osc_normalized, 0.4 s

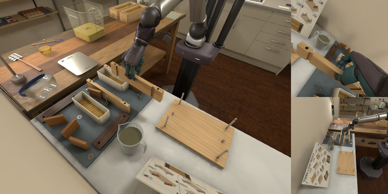R 699 -38 206, 0 0 -100, 100 1 0, 13, tips 16 33 124, 23 62 125, 6 61 125, -10 43 56, -22 41 51. Base. Camera 1076 269 625, -55 -35 -76, -59 80 5

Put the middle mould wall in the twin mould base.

[-0.100, 0.589, 0.000, -0.003, 0.000, 0.032, 1.00, -0.009, 0.001, 0.004, 0.000, 0.000, 0.000, 0.000, 0.000, 0.000, 0.000, 0.000, 0.000, 0.000, 0.000, 0.000, 0.000, 0.000, 0.000]
